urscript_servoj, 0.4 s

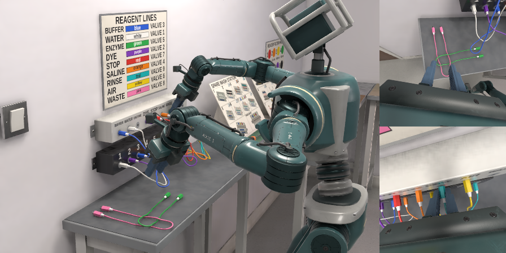R joints 96 31 -85 95 67 -83 64, 580 -113 1080, 54 0 -84, 0 -100 0, 14. L joints 109 109 -99 130 90 -65 2, 367 397 1040, 55 -20 -81, -33 -94 1, 30. Torso joints 407. Base. Camera -285 1499 1516, 43 -86 -26, -90 -45 1
servoj([1.6791, 0.5402, -1.4881, 1.6525, 1.1693, -1.4534, 1.1209]) # right
rq_move(224) # right
servoj([1.8958, 1.9015, -1.7271, 2.2666, 1.5733, -1.1318, 0.0398]) # left
rq_move(186) # left
set_torso([0.407])
set_base([0.000, 0.000, 0.0000])

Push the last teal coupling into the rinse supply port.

servoj([1.6747, 0.5388, -1.4896, 1.6422, 1.1488, -1.4386, 1.1199]) # right
rq_move(255) # right
servoj([1.8946, 1.8959, -1.7298, 2.2621, 1.5723, -1.1297, 0.0408]) # left
